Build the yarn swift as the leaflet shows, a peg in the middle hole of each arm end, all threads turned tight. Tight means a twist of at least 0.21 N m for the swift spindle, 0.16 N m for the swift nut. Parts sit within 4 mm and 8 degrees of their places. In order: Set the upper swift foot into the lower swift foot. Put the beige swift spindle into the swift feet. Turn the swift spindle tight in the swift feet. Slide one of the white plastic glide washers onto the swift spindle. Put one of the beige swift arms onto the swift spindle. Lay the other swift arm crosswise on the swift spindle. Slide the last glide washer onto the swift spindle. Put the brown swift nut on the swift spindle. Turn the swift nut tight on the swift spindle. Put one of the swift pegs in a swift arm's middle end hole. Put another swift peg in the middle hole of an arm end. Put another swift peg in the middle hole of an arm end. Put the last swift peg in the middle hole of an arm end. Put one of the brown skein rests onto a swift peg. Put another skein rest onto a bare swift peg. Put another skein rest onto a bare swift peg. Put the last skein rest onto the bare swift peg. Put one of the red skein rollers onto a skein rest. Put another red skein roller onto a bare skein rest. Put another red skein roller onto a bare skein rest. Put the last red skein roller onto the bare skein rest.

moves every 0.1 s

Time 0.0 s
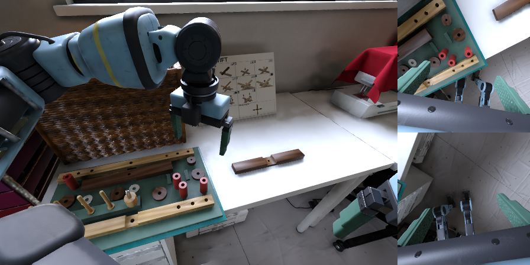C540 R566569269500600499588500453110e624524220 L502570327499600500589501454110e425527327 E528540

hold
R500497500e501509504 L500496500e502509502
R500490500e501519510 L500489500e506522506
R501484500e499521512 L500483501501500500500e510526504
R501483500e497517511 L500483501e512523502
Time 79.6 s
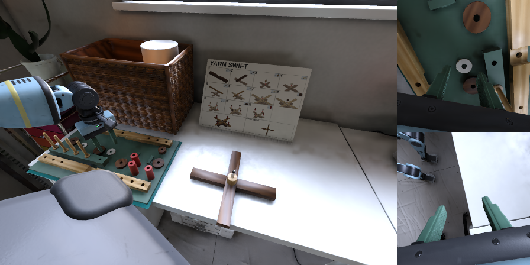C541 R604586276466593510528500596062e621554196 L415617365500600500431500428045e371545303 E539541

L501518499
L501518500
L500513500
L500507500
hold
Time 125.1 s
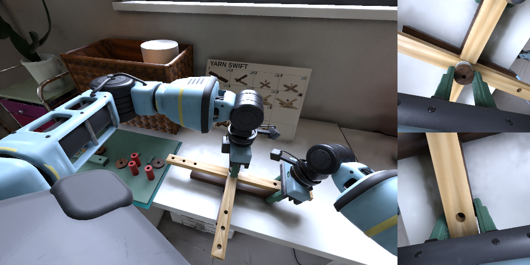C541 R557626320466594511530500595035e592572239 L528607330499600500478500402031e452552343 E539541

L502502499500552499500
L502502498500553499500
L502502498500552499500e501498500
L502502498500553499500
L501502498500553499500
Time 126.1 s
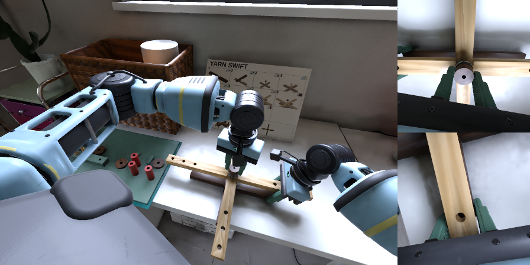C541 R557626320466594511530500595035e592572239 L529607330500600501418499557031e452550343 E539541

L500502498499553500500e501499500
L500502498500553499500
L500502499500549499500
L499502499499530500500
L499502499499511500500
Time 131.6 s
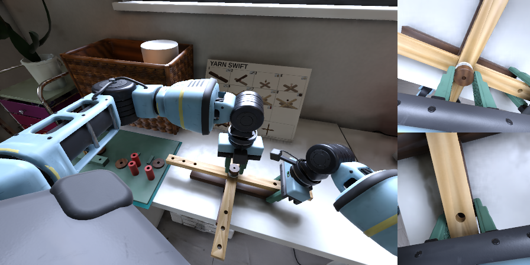C541 R557626320466594511530500595035e592572239 L529607330499600500597500478031e452554342 E539541

L501500500501551499500
L501500500500552500500
L501500500500552499500
L501500500500552499500e500497500
L501500500500552499500
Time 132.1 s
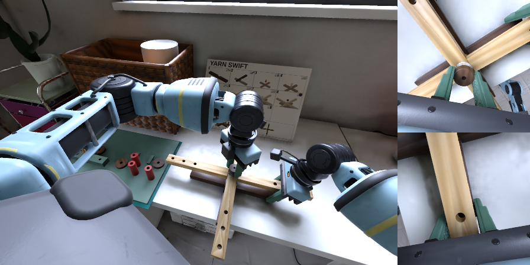C541 R557626320467594511530500595035e592572239 L529607330499600500535500407031e452553343 E539541

L501500499500551499500
L501500499500552499500
L501500499500552499500e502497500
L501500499500552499500
L501500499500552499500
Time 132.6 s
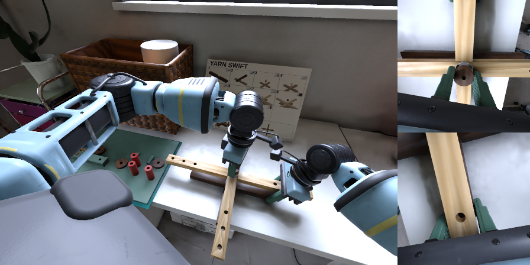C541 R557626320466594511530500595035e592572239 L529607330500600500442500419031e452552343 E539541

L501500499500551499500e501497500
L501500499500552499500
L501500498500552499500
L501500498500552499500
L501500498500552499500e501498500
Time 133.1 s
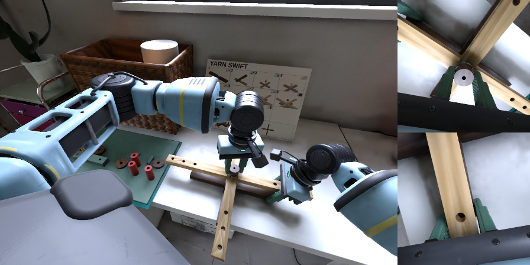C541 R557626320466594511530500595035e592572239 L529607330499600500400499503031e452551343 E539541

L501500498500552499500
L501501498500552499500
L500501499500552499500e500498500
L500501499500552499500
L500501499500552499500
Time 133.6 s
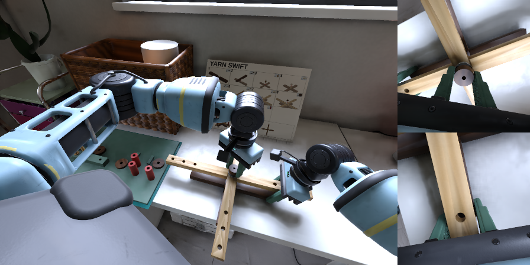C541 R557626320467594511530500595035e592572239 L529608330499600501447499585031e452550343 E539541

L500501499499552499500e500499500
L500501499499540499500
L500501499500519499500
hold
L500500499499500500500
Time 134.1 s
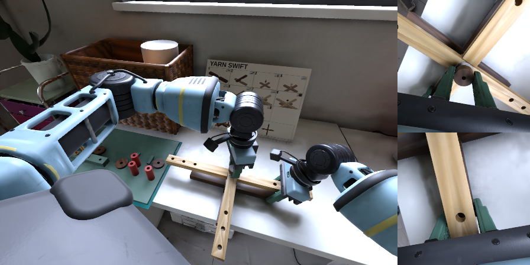C541 R557626320466594511530500595035e592572239 L529608330500600500491500600031e452550343 E539541

hold
hold
L500500499499500500511
hold
hold
L500500501500499500500
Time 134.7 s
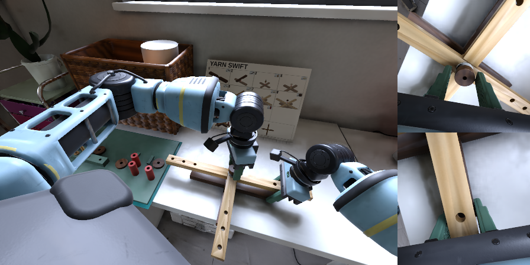C541 R557626320466594511530500595035e592572239 L529608330500600500491500600042e452550343 E539541

L499500501500488500500
L499500500500467500500
L500500500500453500500e501500500
L500500500500449501500
L500500500500448501500
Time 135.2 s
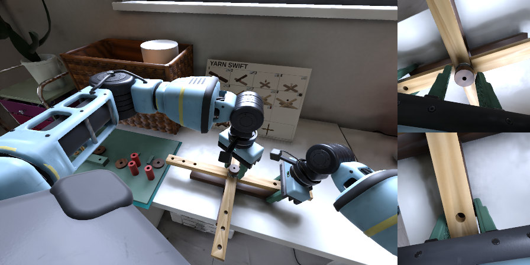C541 R556626320466594511530500595035e592572239 L529607330500600500428500569042e452550343 E539541

L500501500500448500500e500500500
L500500500500449500500
L500499500499449500500
L500500500499449500500e500501500
L500500501500448500500
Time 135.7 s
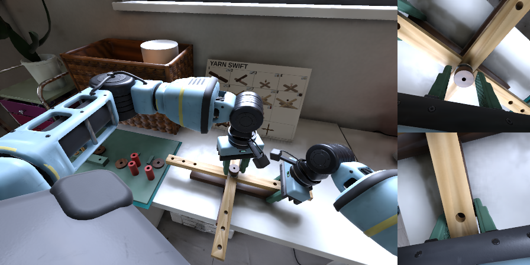C541 R557626320466594511530500595035e592572239 L529607330500600500402500478042e452551343 E539541

L500500500500448500500
L500500500500448501500e500501500
L500500500499448501500
L500500500499449500500
L500500500500449500500e500501500
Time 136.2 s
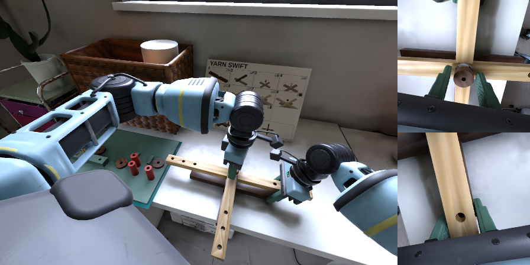C541 R556626320466594511530500595035e592572239 L529607330500600500464500407042e452552343 E539541

L500500500500449501500
L500500500500448501500
L500500500500449500500e499501500
L500500500499449500500
L500500500499449500500
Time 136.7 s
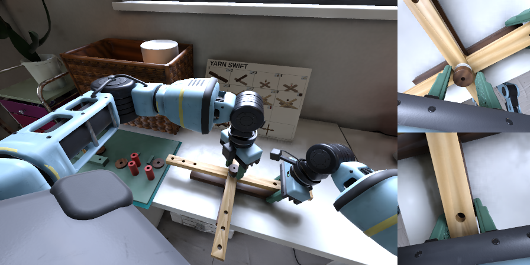C541 R557626320466594511530500595035e592572239 L529607330500600500557500418042e452553343 E539541

L500501500500448500500e500501500
L500500500500448500500
L500499500500448500500
L500500500500449500500e499500500
L500500500499449500500
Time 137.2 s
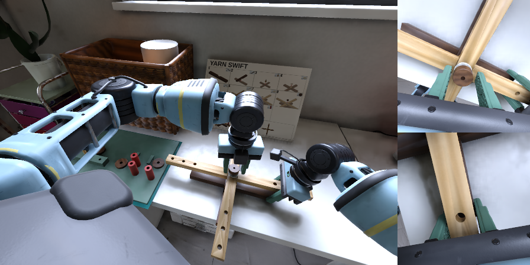C541 R556626320467594511530500595035e592572239 L529607330500600500600500502042e452554342 E539541

L500500500499448500500
L499501500500448501500
L500500500500449501500e500501500
L500499500500461500500
L500500500500481500500
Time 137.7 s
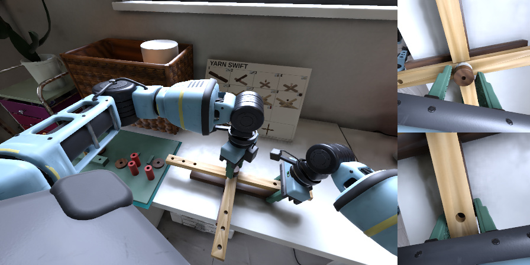C541 R556626320466594511530500595035e592572239 L529607330500600500565500576042e452555342 E539541

hold
hold
hold
L500500500500500499460
L500500500500500499460
L500500500500500500464
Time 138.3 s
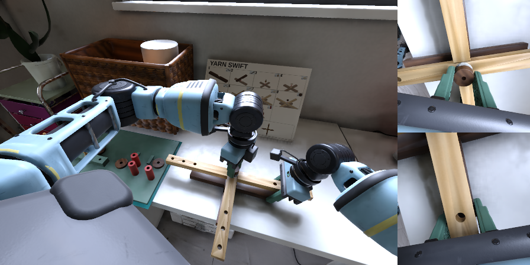C541 R557626320466594511530500595035e592572239 L529608330500600500564500577031e452555342 E539541

hold
L500500500500512500500
L500500500500533500500
L500500500500547500500
L500500500500551500500e499495501
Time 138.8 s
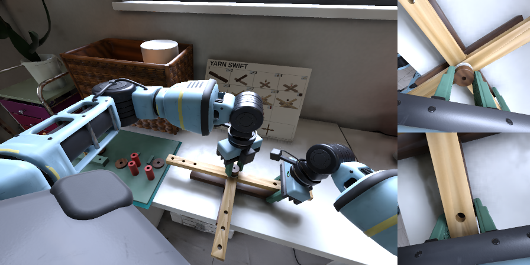C541 R557626320466594511530500595035e592572239 L529608330500600500594500535031e452555342 E539541

L500500500500551500500
L500500500501551500500
L501500500501552499500
L501500500500552499500e500496500
L501500500500552499500
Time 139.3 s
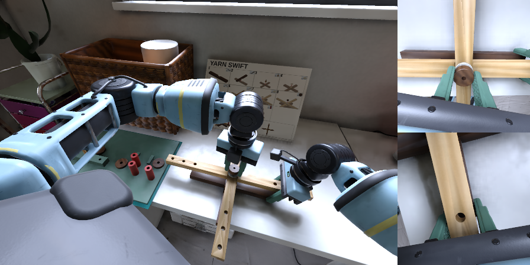C541 R557626320467594511530500595035e592572239 L529608330500600500581500442031e452554342 E539541

L501500500500552499500
L501500500500551499500
L501500500500552499500e499495501
L501500500500552499500
L501500500500552499500
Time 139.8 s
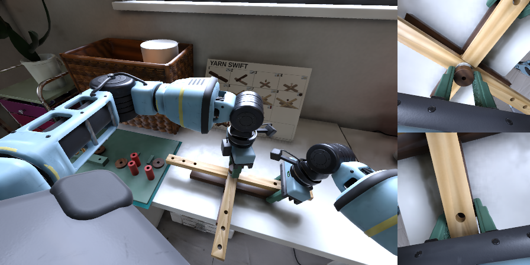C541 R557626320466594511530500595035e592572239 L528607330499600500497500400031e452552343 E539541

L501500499500551499500
L501500499500551499500e500497500
L501500499500552499500
L501500499500552499500
L501500499500552499500
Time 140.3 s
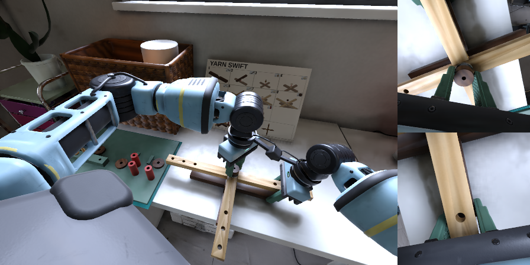C541 R557626320466594511530500595035e592572239 L529608330499600500415499447031e452551343 E539541

L501500499500552499500e501498500
L501500499500552499500
L501500498500552499500
L501500498500552499500e501498500
L500500498500552499500
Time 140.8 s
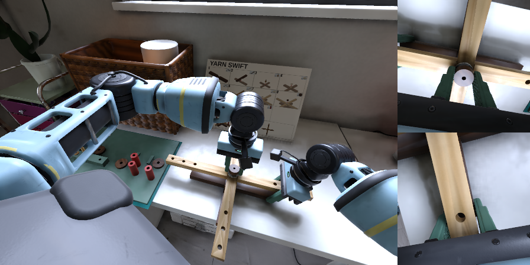C541 R557626320466594511530500595035e592572239 L529608330499600500409499541031e452551343 E539541

L500500499500552499500
L500500499500551499500e500498500
L500500499499551499500
L500500499499552499500
L500500499500540499500e500498500
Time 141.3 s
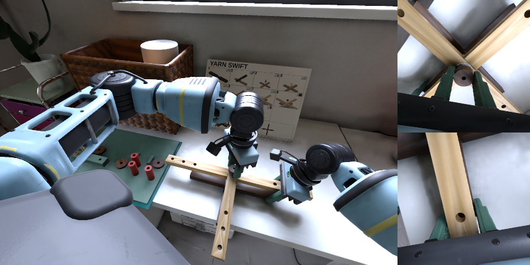C541 R557626320467594511530500595035e592572239 L529608330500600500481500598031e452550343 E539541

L500500499500519500500
L500500499499505500500
hold
hold
L500500500500500500511
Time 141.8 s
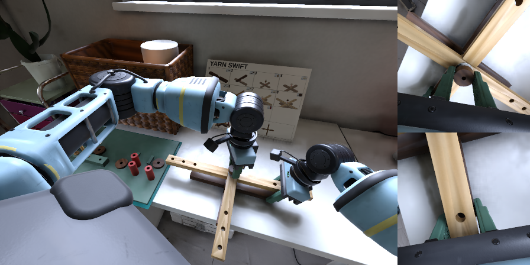C541 R557626320466594511530500595035e592572239 L529608330500600500491500600033e452549343 E539541

hold
L500500500
hold
L500500500499488500500
L500500500499467500500
L500500500500453500500e500501500
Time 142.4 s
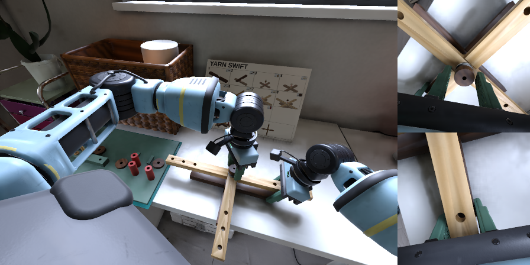C541 R557626320466594511530500595035e592572239 L529608330500600500468500595042e452550343 E539541

L499501500500449500500
L500500500500449500500
L500500500500448501500e500500500
L500500500500448501500
L500500501500448500500
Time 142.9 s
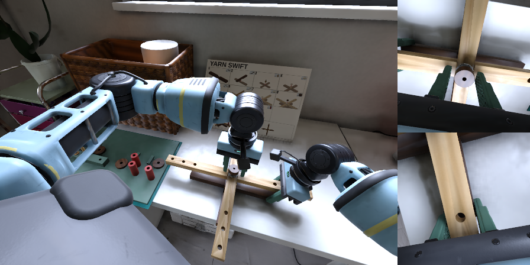C541 R557626320466594511530500595035e592572239 L529608330500600500404500527042e452551343 E539541

L500500500499449500500e500501500
L500500500499449500500
L500500500500448500500
L500500500500449500500e500500500
L500500500500449501500
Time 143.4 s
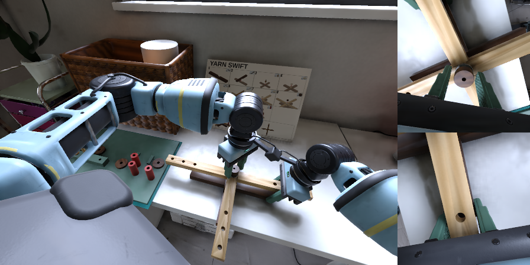C541 R557626320466594511530500595035e592572239 L529608330500600500424500435042e452551343 E539541

L500500500499448501500
L500500500499448500500e500501500
L499500500500448500500
L500500500500449500500
L500500500499449500500
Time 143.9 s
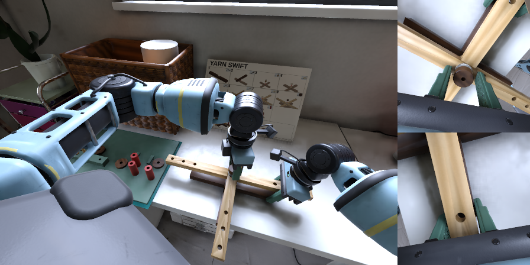C541 R556626320466594511530500595035e592572239 L529608330500600500512500401042e452553343 E539541

L500500500499448501500e501500500
L500500500500448501500
L500500500500448500500
L500500500500449500500
L500500500500449500500e500500500
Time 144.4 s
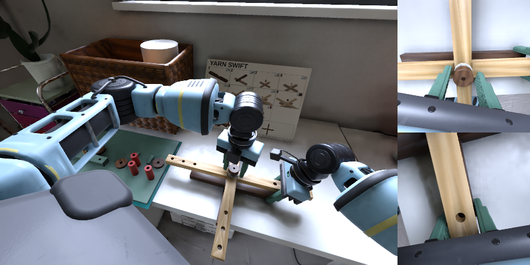C541 R556626320466594511530500595035e592571239 L529608330500600500589500455042e452554342 E539541

L500500500500448500500
L500500500499448500500
L500500500499449500500e499501500
L500500500500449500500
L500500500500449500500
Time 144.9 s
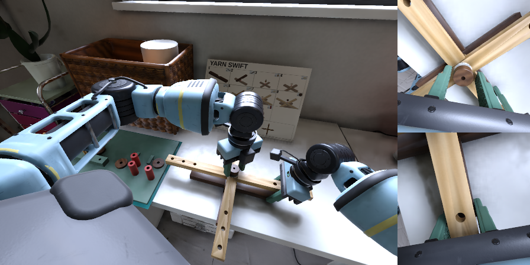C541 R556626320466594511530500595035e592572239 L529608330500600500587500549042e452554342 E539541

L500501500499460500500
L500500500500481500500
hold
L500500500
hold
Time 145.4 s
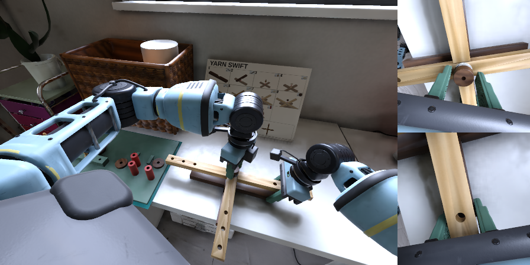C541 R556626320466594511530500595035e592572239 L529608330500600500564500577042e452556342 E539541

L500500500500500500460
L500500500500500500460
L500500500500500500464
hold
L500500500500512500500
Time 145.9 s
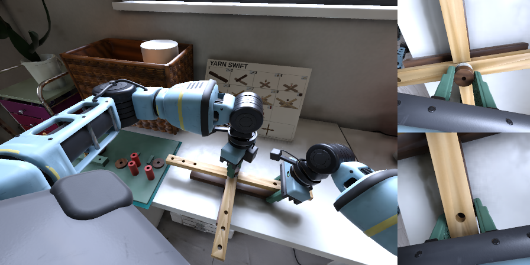C541 R557626320466594511530500595035e592572239 L529608330500600500565500576031e452556342 E539541

L500500500500533500500e501497500
L500500500500547500500
L500500500500551500500
L500500500500552500500e500495501
L501500501500551500500
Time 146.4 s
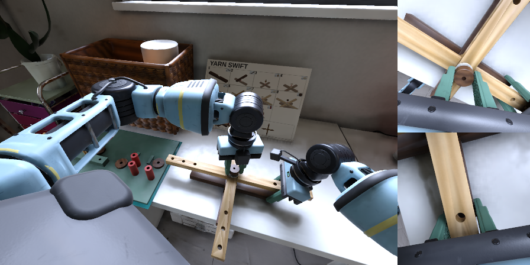C541 R557626320466594511530500595035e592571239 L529608330500600500600500497031e452554342 E539541

L501500501501551499500
L501500501501552499500
L501500500500552500500e501497500
L501500500500552499500
L501500500500551499500
